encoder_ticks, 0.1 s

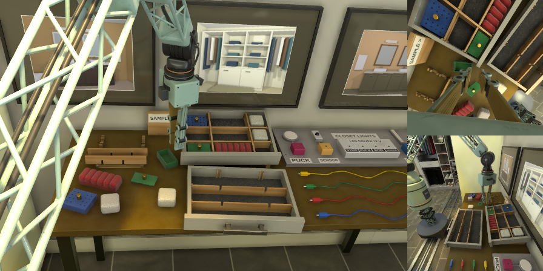R joints 19 53 82 -1 46 49, 884 -295 890, -2 0 -100, -92 -38 2, 26. Torso joints 149. Camera -110 -226 1633, 80 -13 -58, -10 -99 7
2262,2651,2985,2040,2566,2609,26,149

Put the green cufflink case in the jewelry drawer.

2255,2670,2990,2048,2533,2593,26,149
